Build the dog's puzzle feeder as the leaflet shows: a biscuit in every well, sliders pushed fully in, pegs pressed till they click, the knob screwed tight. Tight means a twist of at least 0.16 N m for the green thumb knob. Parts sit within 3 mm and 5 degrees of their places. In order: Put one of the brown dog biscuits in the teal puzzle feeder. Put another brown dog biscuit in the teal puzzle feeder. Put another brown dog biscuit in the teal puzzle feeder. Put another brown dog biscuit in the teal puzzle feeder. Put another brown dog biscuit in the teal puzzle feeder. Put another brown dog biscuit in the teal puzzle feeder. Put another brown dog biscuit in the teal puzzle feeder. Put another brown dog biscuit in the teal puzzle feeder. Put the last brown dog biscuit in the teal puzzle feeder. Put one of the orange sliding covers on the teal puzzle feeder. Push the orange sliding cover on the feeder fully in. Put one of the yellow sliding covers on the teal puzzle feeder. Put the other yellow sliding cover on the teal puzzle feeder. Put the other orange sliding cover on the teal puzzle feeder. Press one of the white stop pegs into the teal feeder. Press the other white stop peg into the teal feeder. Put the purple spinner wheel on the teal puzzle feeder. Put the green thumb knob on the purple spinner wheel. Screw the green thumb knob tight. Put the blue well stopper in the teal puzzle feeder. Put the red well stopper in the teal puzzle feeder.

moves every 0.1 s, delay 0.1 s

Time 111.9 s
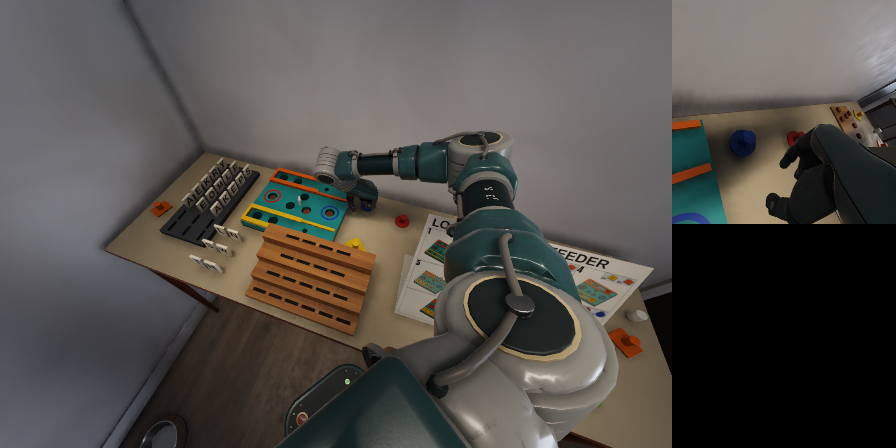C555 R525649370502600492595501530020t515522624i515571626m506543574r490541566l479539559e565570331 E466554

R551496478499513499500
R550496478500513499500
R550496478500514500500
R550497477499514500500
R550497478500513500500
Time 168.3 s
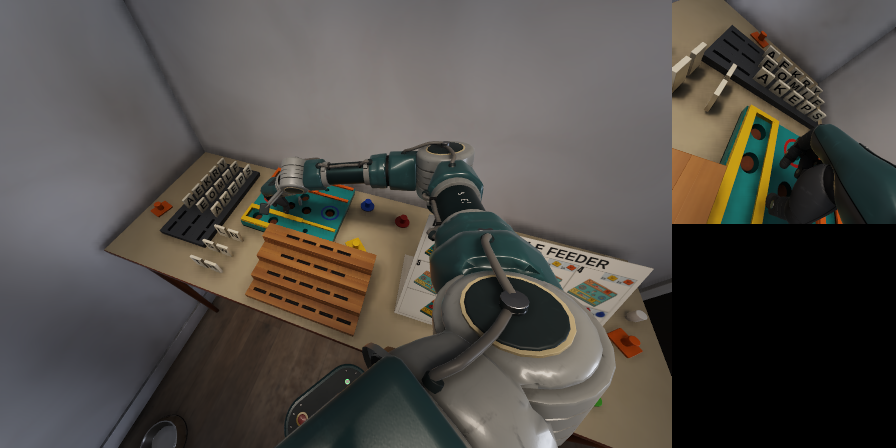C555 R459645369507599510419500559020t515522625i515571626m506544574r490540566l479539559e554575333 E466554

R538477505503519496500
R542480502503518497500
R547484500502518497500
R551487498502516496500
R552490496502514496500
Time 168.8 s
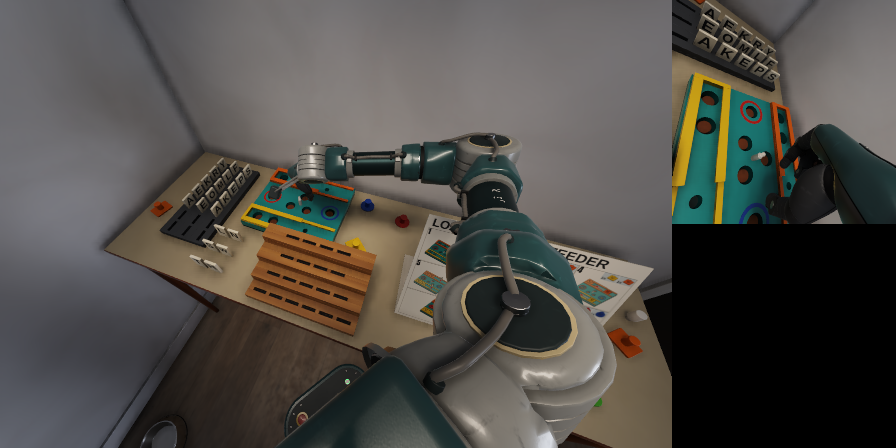C555 R482633372515598511444499583020t515522625i515571626m506544574r490540566l479539559e569569330 E466554

R553493494501514496500
R554495493501515496500
R553497492501516496500
R553498491501517495500
R553499491501517495500
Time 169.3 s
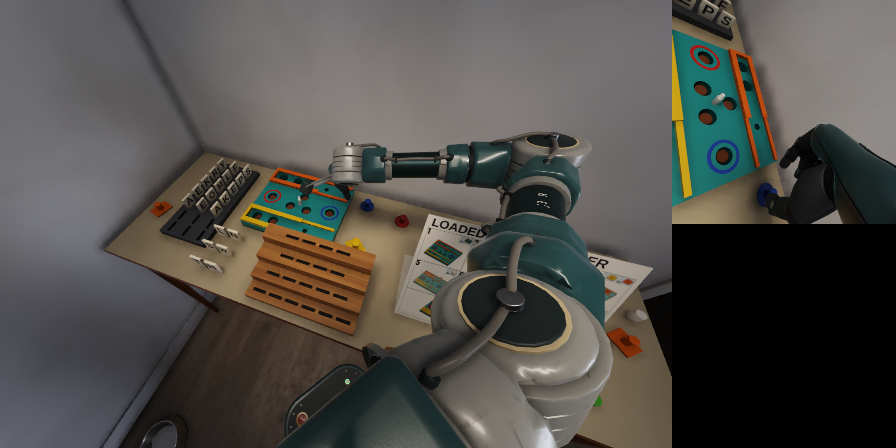C555 R511629370525597508469500595020t515522625i515571626m506544574r490540566l479539559e585563321 E466554

R553500491500518496500
R553500491500518496500
R553500491500518496500
R552500491500519497500
R552500491500519499500
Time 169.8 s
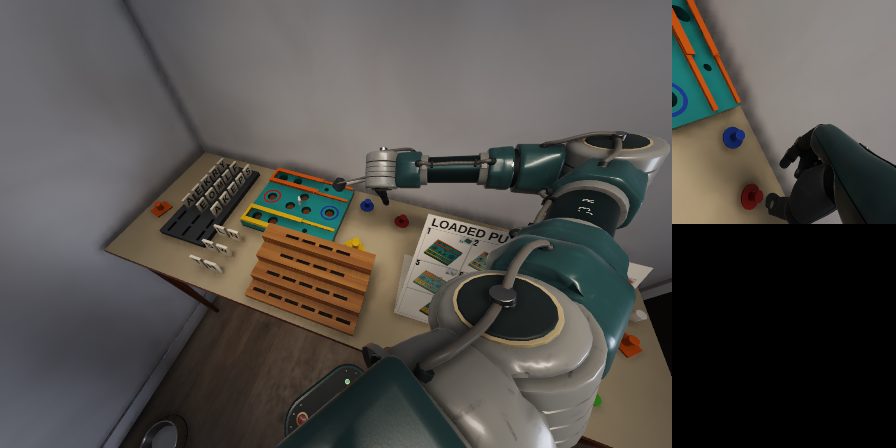C555 R540629366533594499502500600020t515522625i515571626m506544574r490540566l479539559e597556311 E466554

R553500491500519499500
R554500491500518499500
R554500491500518500500e515484478
R554501491500518500500e515488477
R555502491500517500500e512488478
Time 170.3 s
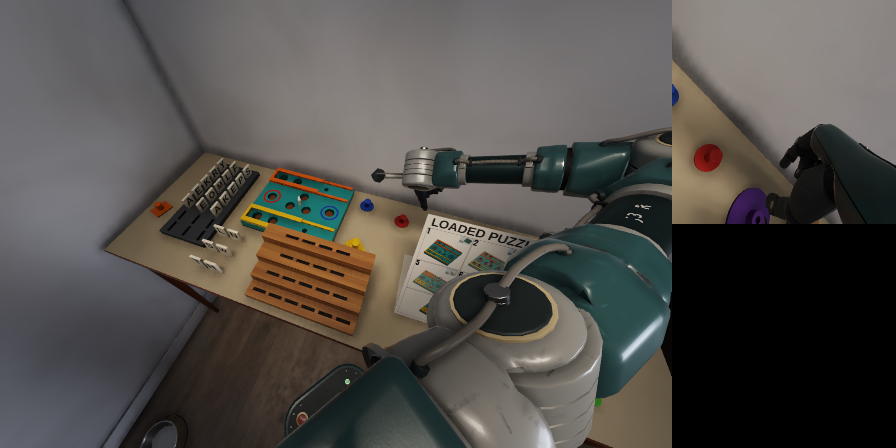C555 R569630361532594488537500593020t515522625i515571626m506544574r490540566l479539559e606547300 E466554

R554502490500516500500
R555503489500515499500
R554504490500513500500
R554507490500511500500
R553508490500510499500
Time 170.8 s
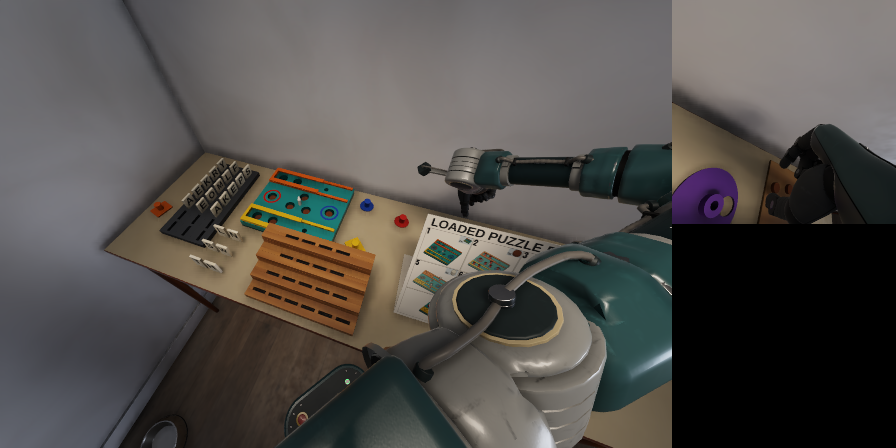C555 R599632356527594479562500578020t515522625i515571626m506544574r490540566l479539559e611540289 E466554

R552511489500510499500
R552514488501510500500
R550518488501511500500
R548521488500511500500
R544523489500509500500
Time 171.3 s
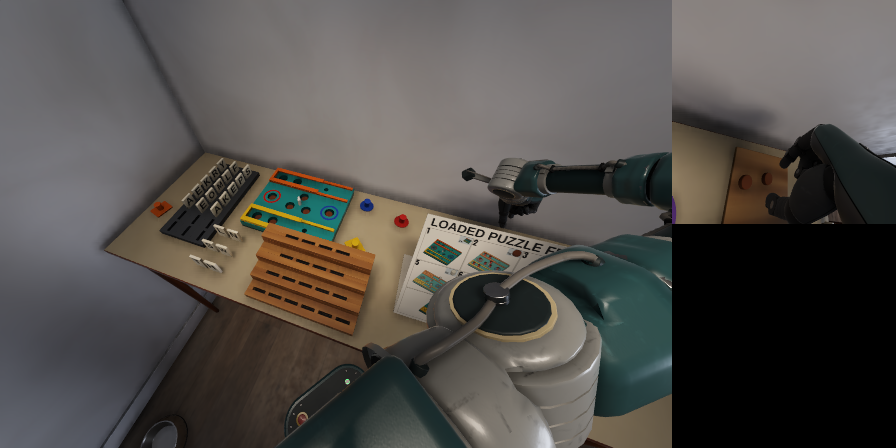C555 R625638351523594474575500566020t515522625i515571626m506544574r490540566l479539559e612538286 E466554

R539522491500508499500
R528518493500506499500
R515514496501504500500
R506507497
hold
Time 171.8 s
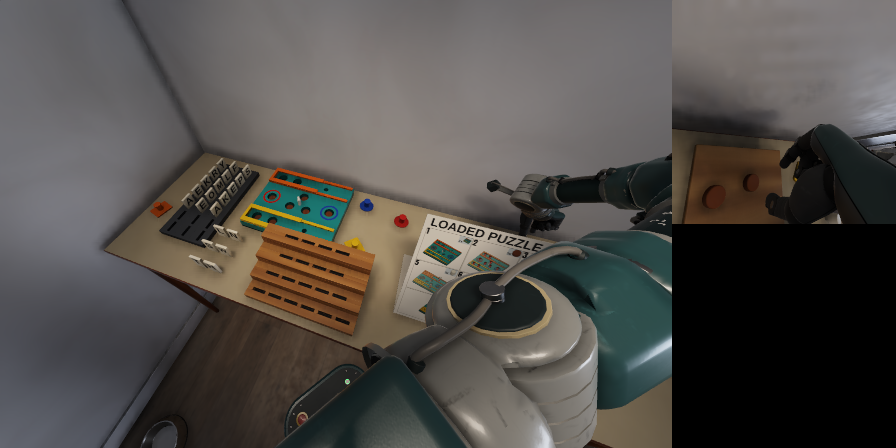C555 R646651347518594471585500553020t515522625i515571626m506544574r490540566l479539559e610542291 E465554

R499499499
hold
hold
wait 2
R498499500
hold
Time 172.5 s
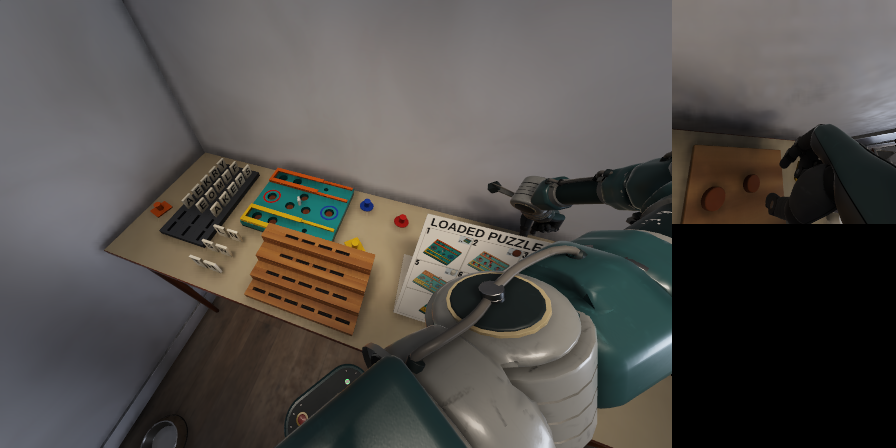C555 R646651346518594471585500553020t515522625i515571626m506544574r490540566l479539559e610542291 E466554

hold
hold
R499505498
R499512497
R499518497
R499520497
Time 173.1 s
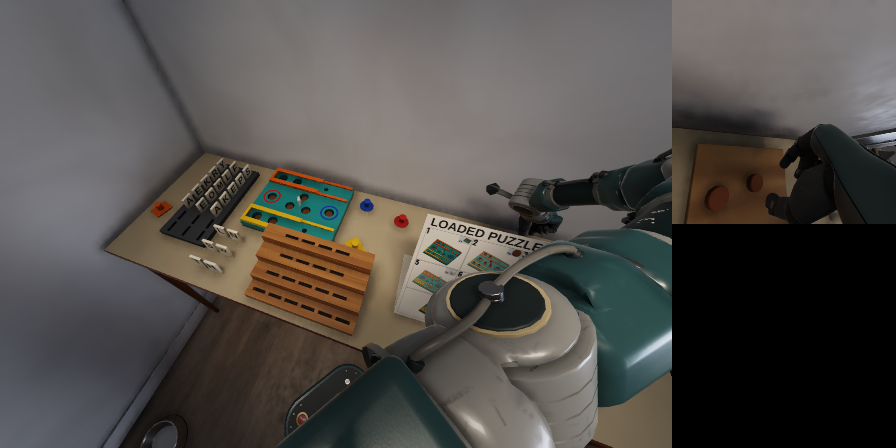C555 R646654346518594471585500553020t515522625i515571626m506544574r490540566l479539559e609543293 E466554

R499518498
R499515498
R499512498
R499510498
R499505499
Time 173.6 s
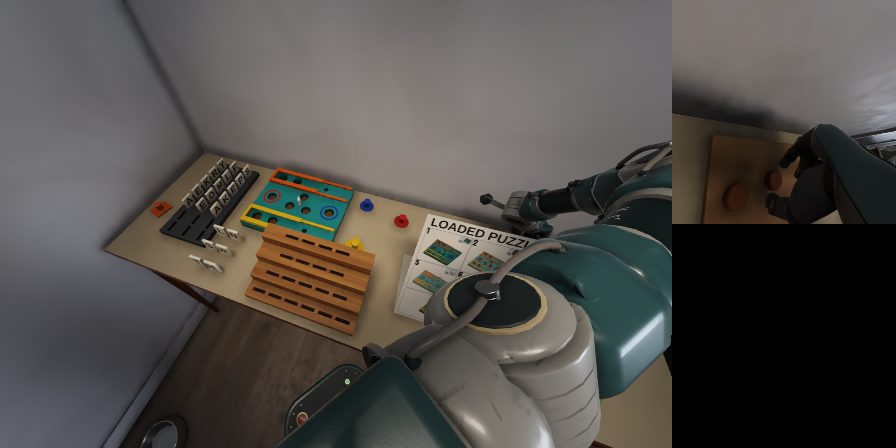C555 R646663345518594471585500553020t515522625i515571626m506544574r490540566l479539559e606549298 E466554

hold
R499500499
Rt500506500i500495500
hold
Rt500506500i500495500
Rt500505500i500495500
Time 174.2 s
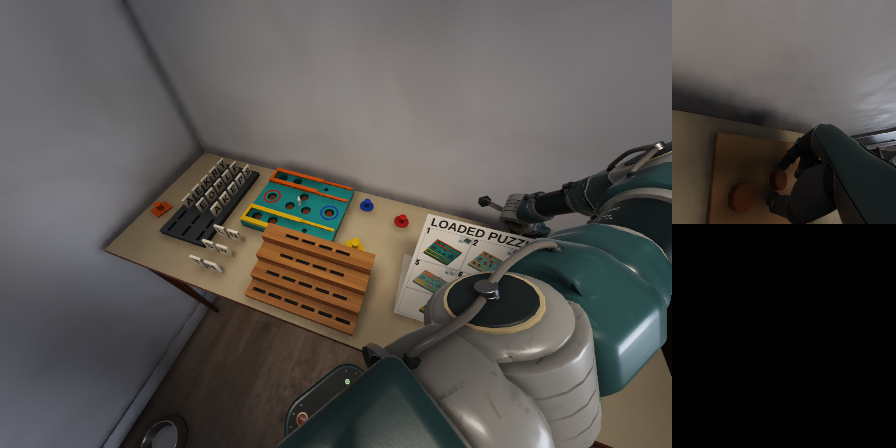C555 R646665345518594471585500553015t515526625i516568626m506544574r490540566l479539559e606550300 E466554

Rt500505500i500495500
Rt500505500i500494500
Rt501504499i500496499
Rt501508497i501492497m500500498r500501498l500500499
Rt502512496i502488496m500500497r500500497l500500497
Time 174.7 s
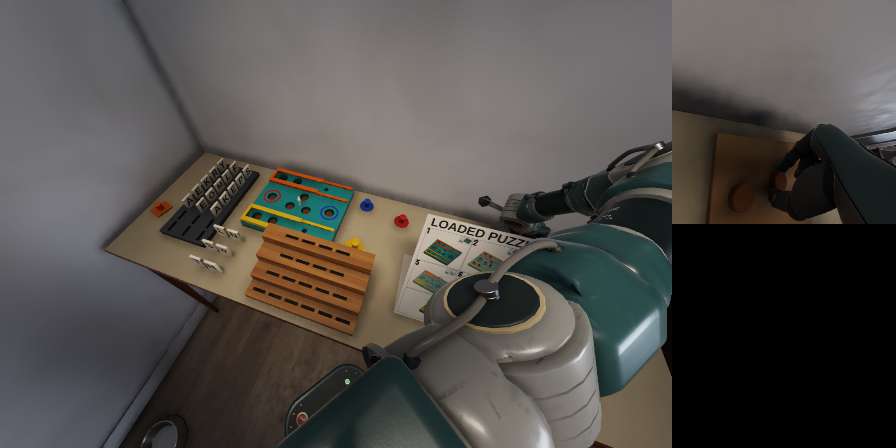C555 R646665345518594471585500553010t514529625i515564626m506544574r490540566l479539559e606550300 E466554

Rt501509498i501492498m500500497r500500497
R499499499t501506499i500496499m500500497r500500497l501500497
Rm500500497r500500497
Rm500500497r500501498l500501498
Rm500500497
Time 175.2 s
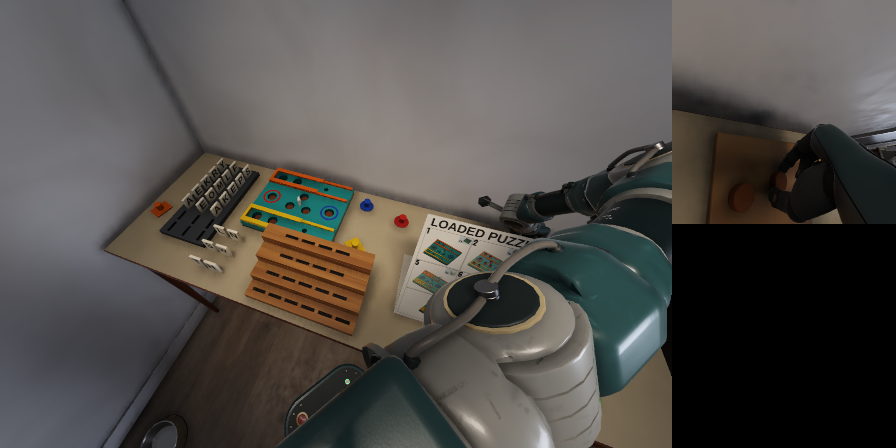C555 R646665345518594471585500553010t514529625i515564626m506544570r490540562l479539556e606550300 E466554

hold
R498495499t501505499r499501499
R496488500m500499500
R487479501500499499500r500501500
R475472503500497500500m500500501e509487483
R463471506499495500500e508489483
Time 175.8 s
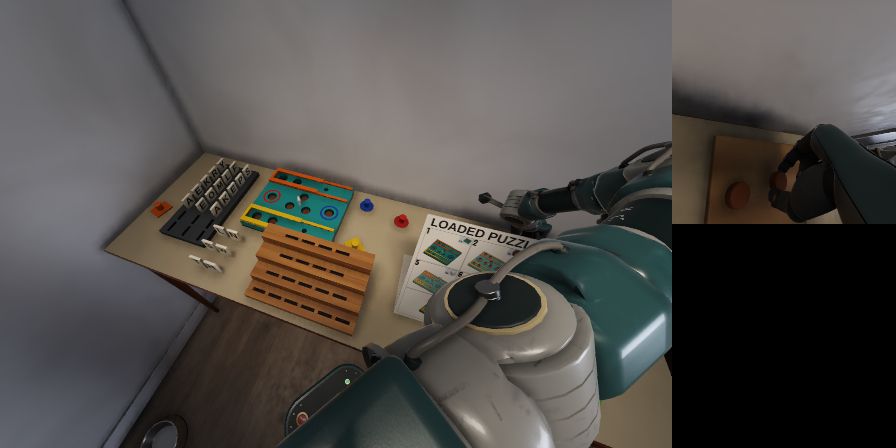C555 R645662346518594471585500553009t515529625i515564626m506544567r490541560l479540554e607547297 E466554

R455474510499493500500e505494489
R451479514500492500500
R449483517500492500500
R448485517499490500500t500506498i501494498
R448486517499488500500m500500499r499500499
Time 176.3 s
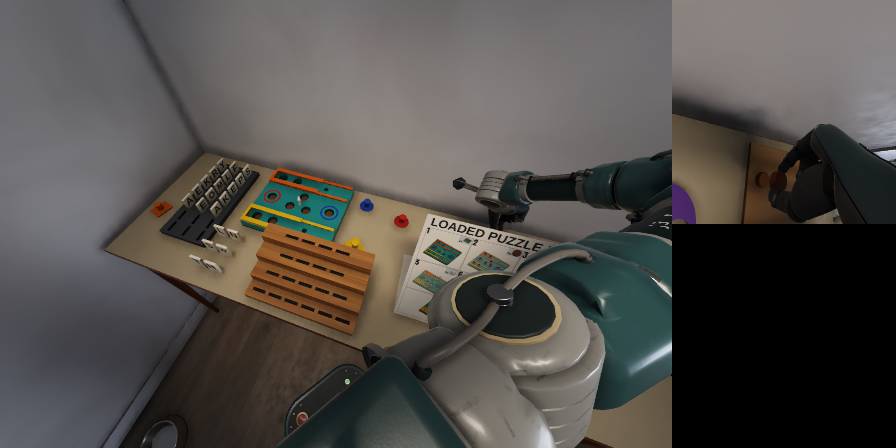C555 R620647352522594474577499564010t515529625i515564626m507544568r490542560l479540554e610543292 E466554

R447487518500486500500l500500499
R447488518500484501500
R448489518500483501500t501505499i501496499
R449489517500483500500l501500501
R448489517500482500500m500500501r500500501
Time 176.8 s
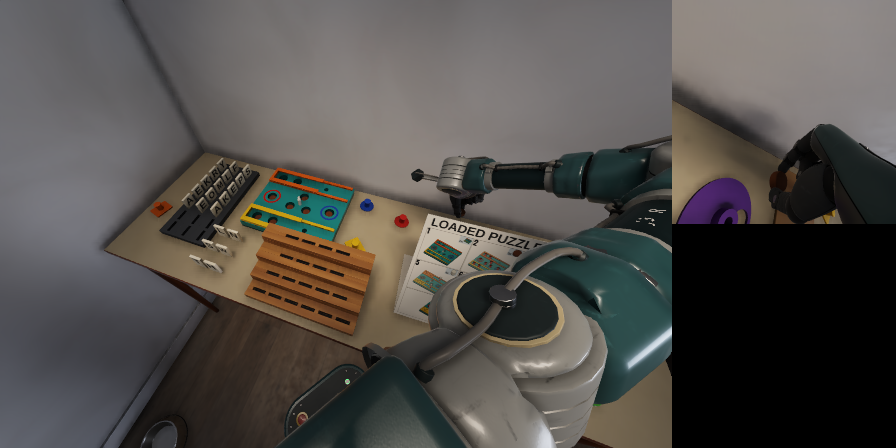C555 R593640363528594480556500583010t514529624i515564625m507544567r490541559l478541554e607546297 E466554

R448489518500482500500i500496499
R449489518500482500500
R449489517500481500500
R449490517500481500500
R449490517500482501500
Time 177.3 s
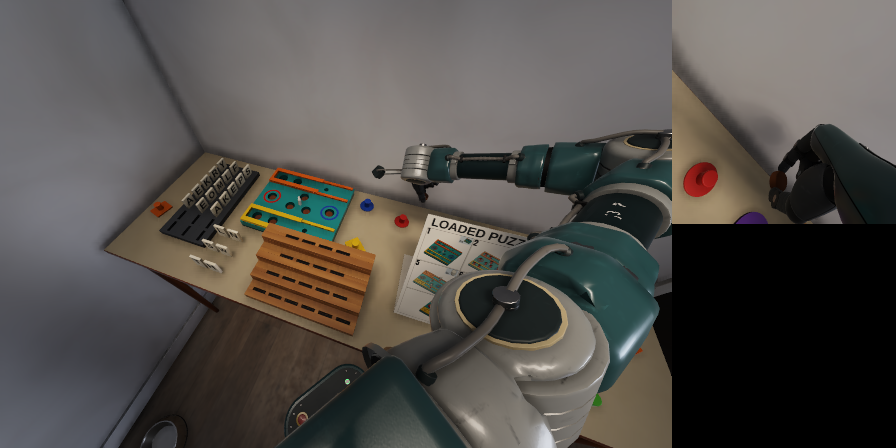C555 R565635373534594491525501597010t514529624i515564625m507544568r490541560l479541555e602552306 E466554

R449490518501482501500
R449491518501483500500e480508521
R448494518500484500500
R448495518500484500500
R448498517500485500500
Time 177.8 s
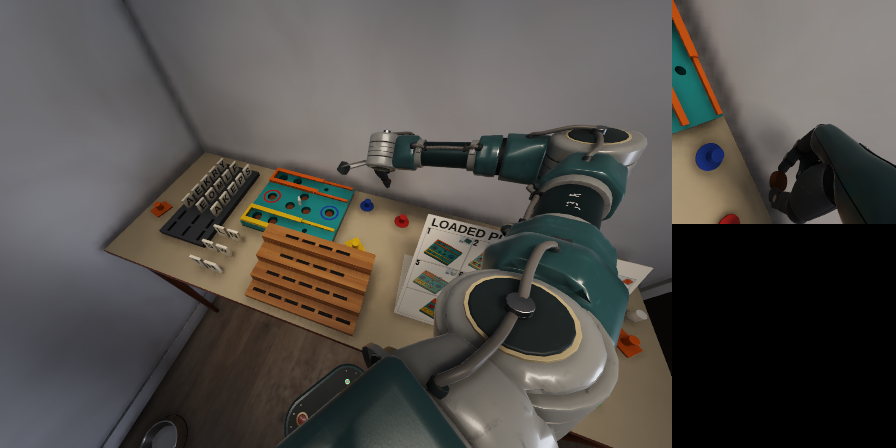C555 R537630384535594502492501600010t514529624i515564625m507544568r490541560l479541555e591558317 E465554

R449500518501487501500
R449503518501488501500
R449506518500487500500
R450509518500486500500
R451513518501485501500e463509515
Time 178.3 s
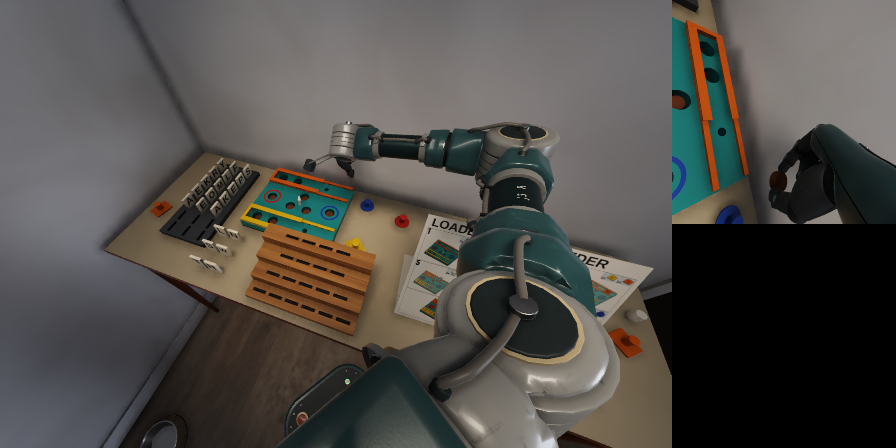C555 R509632394533594510467501594010t514529624i515564625m507544568r490541560l479541555e573565328 E465554

R453518517501484501500
R454522517501484500500i501495499
R456526516501484500500t501506499i501494499m500500499r500500499
R456527516501484501500l500500499
R458526516501486501500t500506499
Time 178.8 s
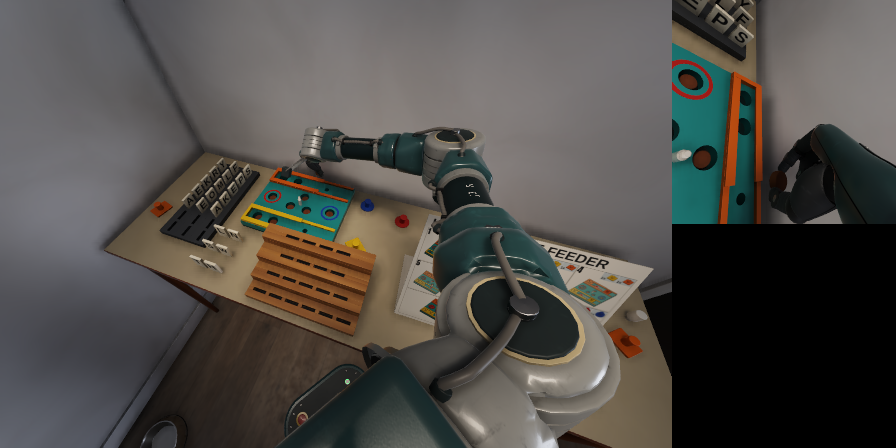C555 R486641404529594518444501583010t514529624i516564625m507544568r490541560l479541555e552571334 E465554

R461526514500488500500
R469524511500491500500
R481519506
R492512502501499501500
R499505500t501505499i500495499
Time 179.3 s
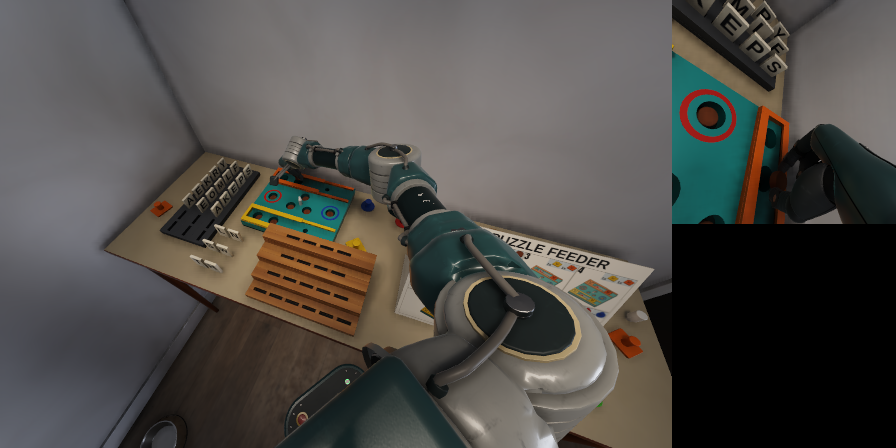C555 R465656412524594524427502568009t514530624i516564626m507544567r490541559l478541554e530579333 E466554

R501501499t501504499
Rm500500501l501500501
Rr500500501
hold
hold
R501499497
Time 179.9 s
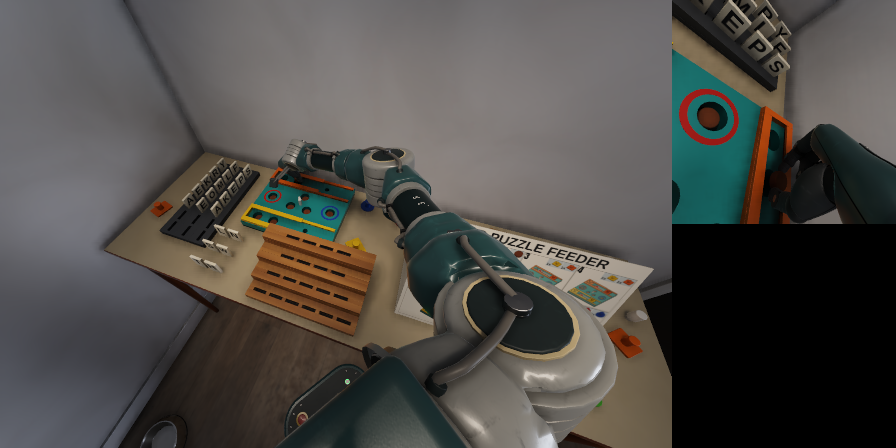C555 R464657413524594524427501568010t514529624i515564626m507544568r490541560l479541555e528580333 E466554

hold
R501499497
hold
hold
R500502498501500500500
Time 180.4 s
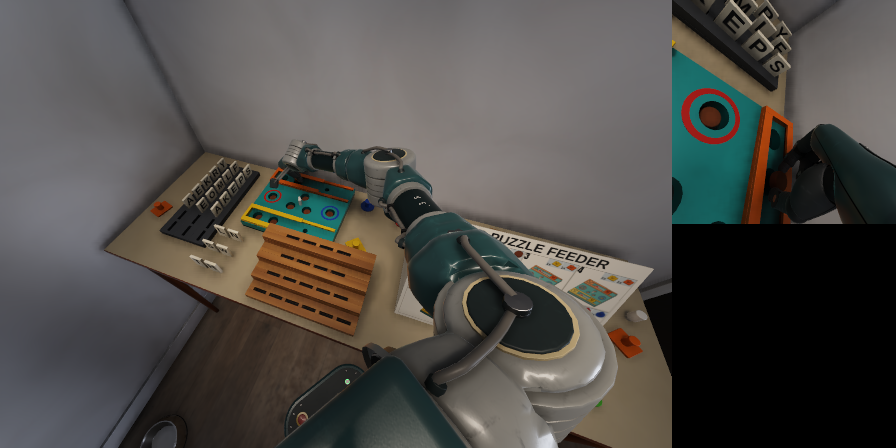C555 R464657413524594524427501568010t514529624i515564626m507544568r490541560l479541555e529580333 E466554

R500506497t500504499i500497499
R500505497t500501500i500499500
Rt500499500i500501500
Rt500498500i500501500
Rt500498500i500502500
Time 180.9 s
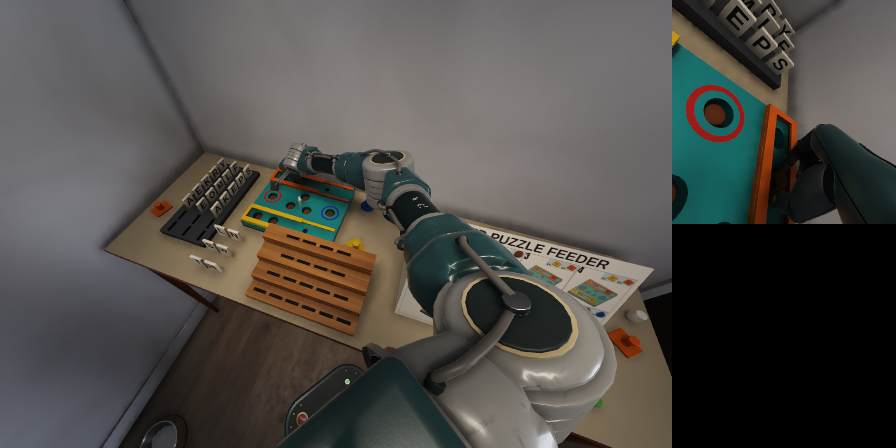C555 R465659412524594525427500568010t514529625i515565626m507544568r490541560l479541555e528581333 E466554

Rt500497500i500503500
Ri500503500m500500501r500500501l500500501
Rt501498500m500500502r500499503l500500502
hold
Rt501500500m500500502r500499503l500500502
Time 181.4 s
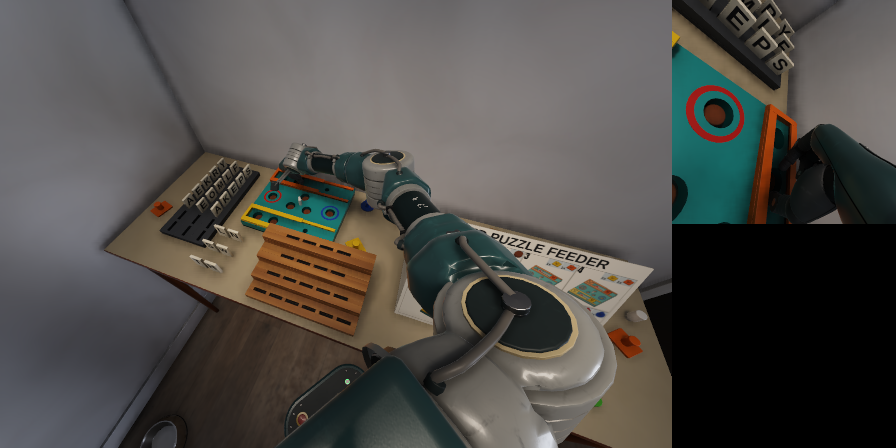C555 R464659412524594525427500568016t514525625i515568626m507544569r490541562l478540556e528581333 E466554

Rm499500502r500500502
Rr500500502l500500501
Rm500500502r500500502l500500501
Rm500500502
Rm500500502l500499501
R500498498m500500502
R501491497l501499501
R502481495500501500500t500498500i500502500e510489505
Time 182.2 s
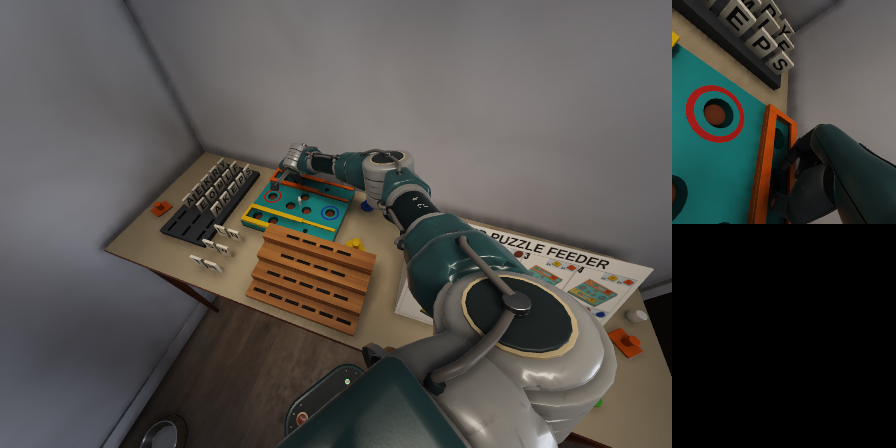C555 R464659412524594525427500568016t515525625i515569626m506544573r490540566l478540559e528581333 E466554

R506472489500504500500t500497500e520484507
R511468483500508500500e527484505
R521472479500512500500e531486503
R530479479500515500500
R540487479500516500500
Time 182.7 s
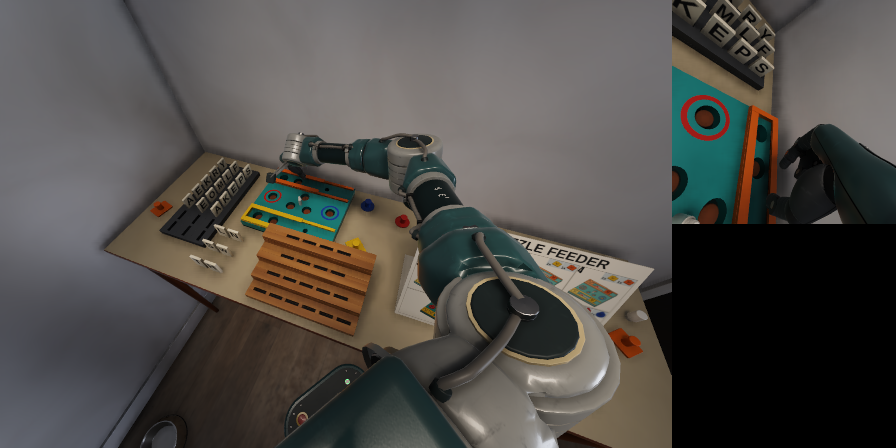C555 R470646406526594523435500576020t515522625i515571626m506544574r490540566l479539559e541573335 E466554

R547492479499515500500
R551496479499515500500
R552498480500516500500
R553500480500517499500
R553501481499517499500e531493489
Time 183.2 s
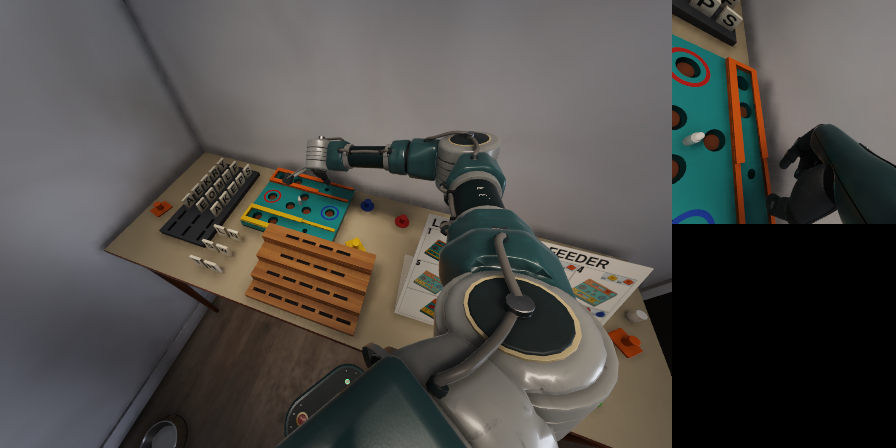C555 R492642397530594516456499590020t515522625i515571626m506544574r490540566l479539559e562570332 E466554

R552501482499518500500e530491488
R551501483499519500500e528492487
R550502483499519499500e525493487
R549502484500519499500
R548502484500519500500
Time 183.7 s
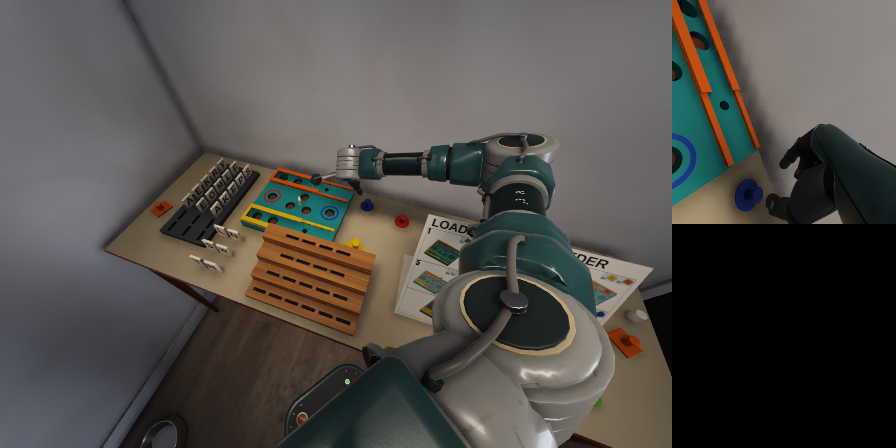C555 R520643387533594504488500599020t515522625i515571626m506544574r490540566l479539559e579566325 E466554

R549502484499518500500
R550501483499518500500
R551501483500519500500
R551502483500518500500
R552502483500517500500
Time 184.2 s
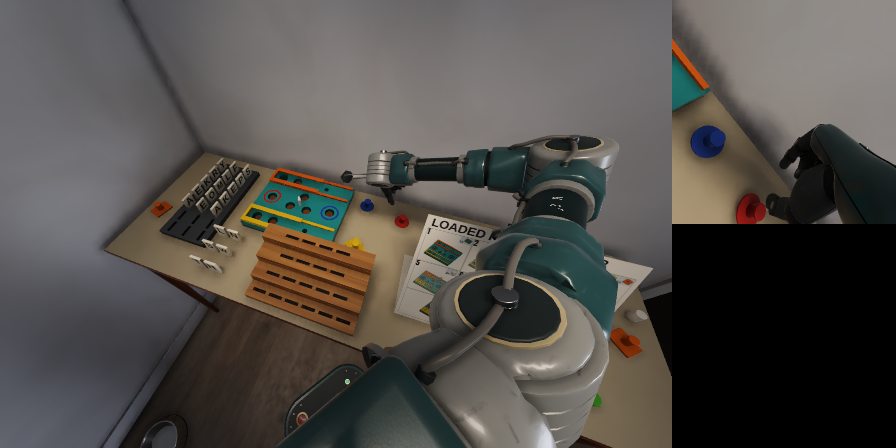C555 R550644378532594491527500596020t515522625i515571626m506544574r490540566l479539559e591561316 E466554

R553502482500517501500
R553502481501516501500
R552502481501514501500
R552502480500513501500
R552502480500515501500
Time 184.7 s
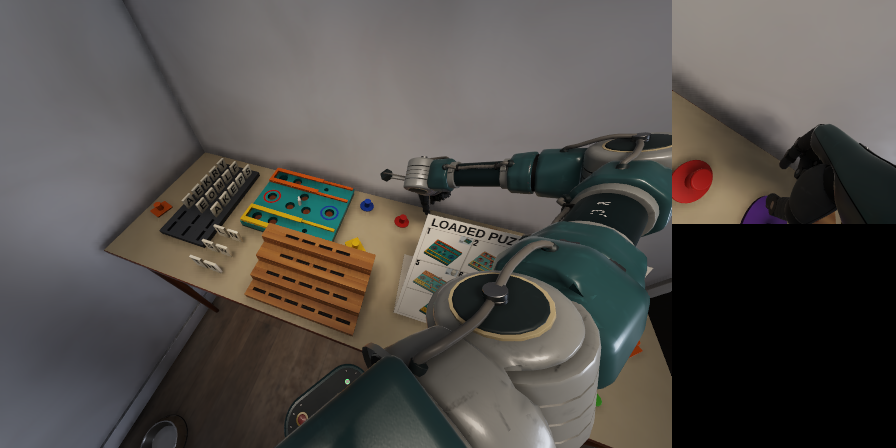C555 R578646368526595483554500584020t515522625i515571626m506544574r490540566l479539559e602553306 E466554

R552502480501516501500
R552503480501517501500
R552504480501518500500e508493487
R551504479501518500500
R550503479501518501500
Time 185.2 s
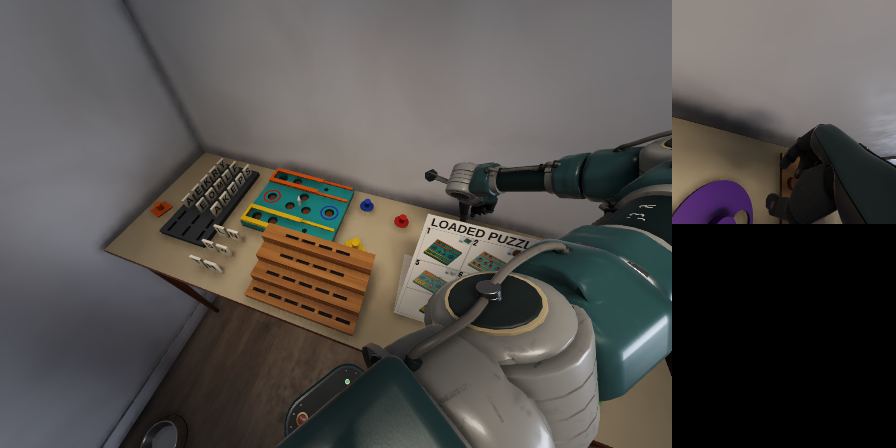C555 R604648359519595477575500566020t515522625i515571626m506544574r490540566l479539559e607546297 E466554

R549504479501517501500
R544505481501514500500
R532506486501509500500
R518506492502506500500
R507504496
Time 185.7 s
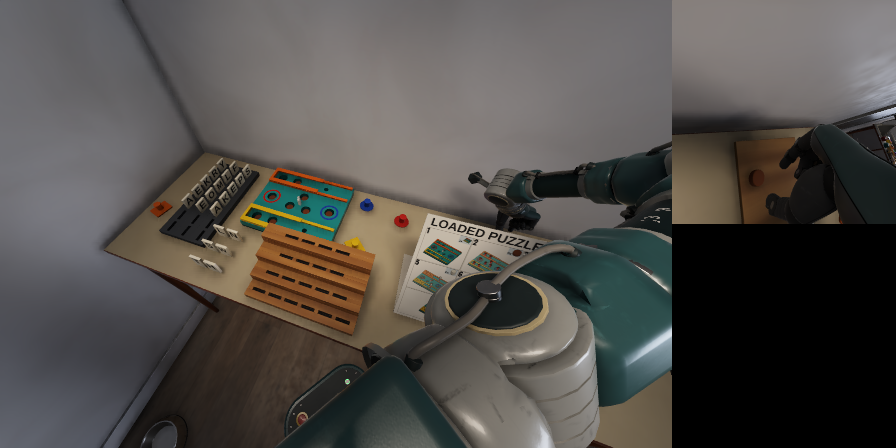C555 R629650349511596475591500541020t515522625i515571626m506544574r490540566l479539559e609542293 E466554

R501501498
hold
hold
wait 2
R498500500
hold
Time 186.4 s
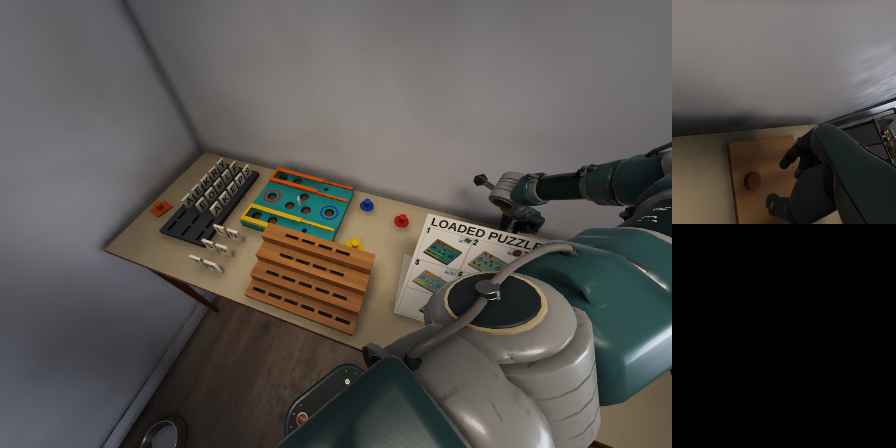C555 R632652348510596476593500538020t515522625i515571626m506544574r490540566l479539559e609542293 E466554

hold
hold
R499504500
R499510500
R499516500
R499518501
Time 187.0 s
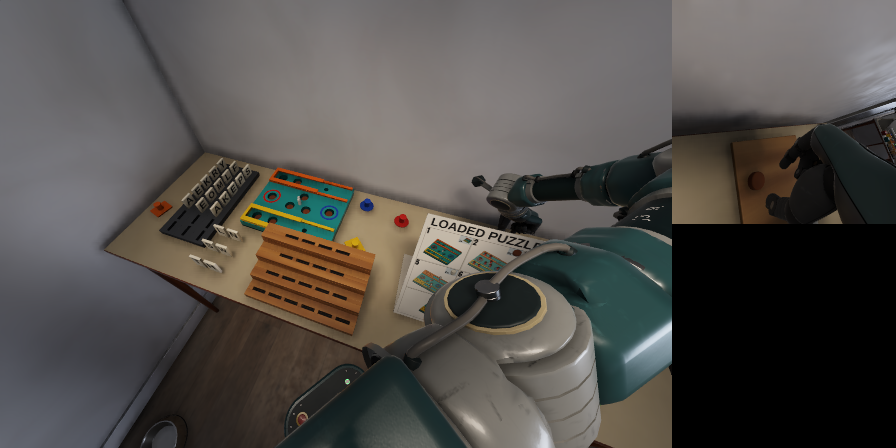C555 R632654348510596476593500537020t515522625i515571626m506544574r490540566l479539559e608544295 E466554

R499517501
R499514499
R499511498
R499509499
R499505499
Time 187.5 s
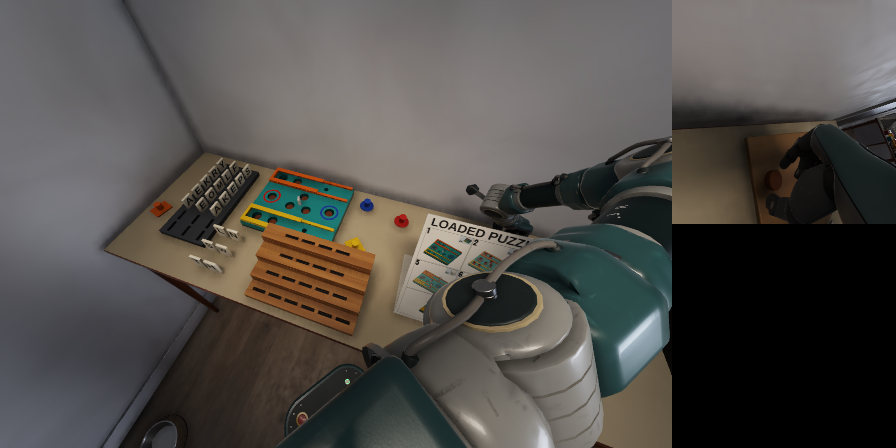C555 R632663348510596475593500537020t515522625i515571626m506544574r490540566l479539559e606549300 E466554

R499502499
hold
Rt500504500i500496500
Rt500506500i500494500
Rt500506500i500493500
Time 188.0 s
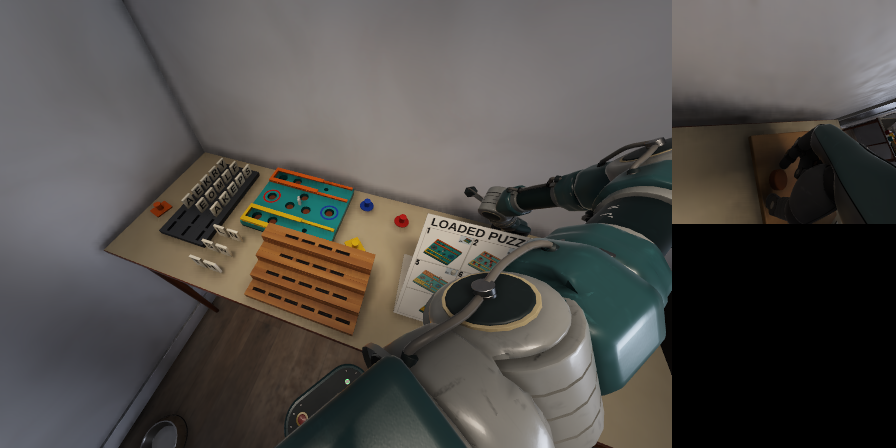C555 R632665348510596476593500537019t515523625i515570626m506544574r490540566l479539559e605550301 E466554

Rt500505500i500493500
Rt500505500i500493500
Rt500502499i500496499
Rt500507498i501492497m500500499r500500498l500500499
Rt501511497i502489496m500500497r500500497l500500497
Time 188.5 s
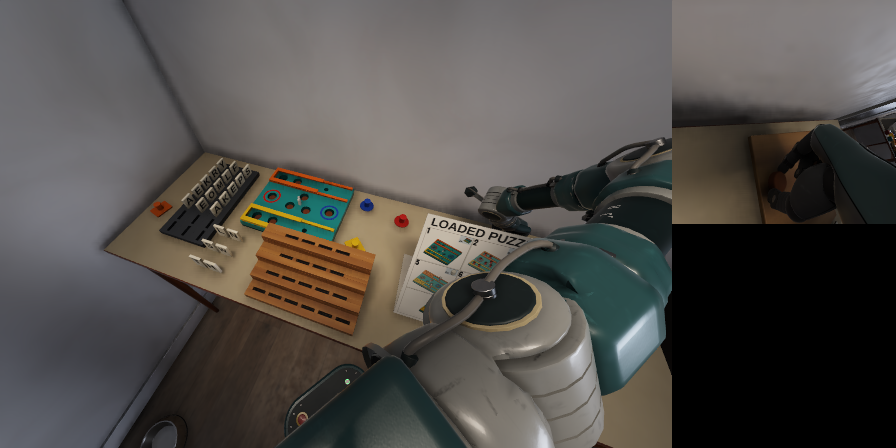C555 R632665348510596476593500538010t515528625i515563627m506544574r490540566l479539559e605550301 E466554

Rt501513496i502489496l501500497
Rt502514497i502489497m500500497r500500497
Rt501510498i501492498m500500497r500500497l501501498
Rt501506499i501495499m500500497l500500498
Ri501494498m500500497r500500497l500500498
